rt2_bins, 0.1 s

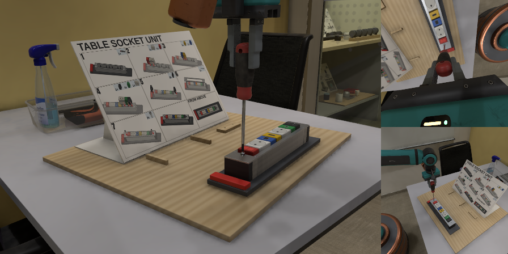R 642 98 248, 0 0 -100, -91 -41 0, 31. Camera 61 414 335, 90 -32 -30, -35 -94 -3

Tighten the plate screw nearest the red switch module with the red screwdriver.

0 129 128 127 128 127 96 254
